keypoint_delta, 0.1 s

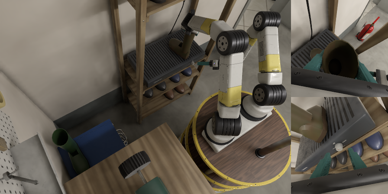R 461 1327 954, -74 56 37, 67 60 43, 50. L 341 1090 1044, 26 82 51, 89 -1 -45, 73. Camera 1397, 3 89 45, 100 -3 0

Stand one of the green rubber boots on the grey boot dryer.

R500500500500500500500500500 L495508494492500505507499497
